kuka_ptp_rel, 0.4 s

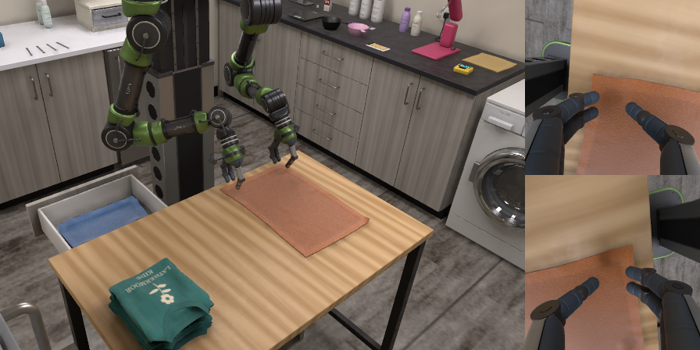R joints -51 -26 133 -31 -82 -122, 283 -49 866, 0 8 -100, -99 14 1, 35, tips 0 -27 145, 12 25 147, -12 25 147. L joints -17 -37 139 -16 -65 -153, 287 180 865, -1 -3 -100, 99 13 -1, 34, tips 0 26 145, 12 -25 147, -12 -26 146. Torso joints 637. Base. Camera 1386 -947 1851, -61 57 -56, 66 75 5

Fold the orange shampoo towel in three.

R: PTP_REL {A1 -1.60, A2 0.52, A3 -1.12, A4 -0.52, A5 0.23, A6 -3.26}
R: GRIP(34.7)
L: PTP_REL {A1 -0.94, A2 -0.19, A3 -0.57, A4 -0.10, A5 0.91, A6 -1.28}
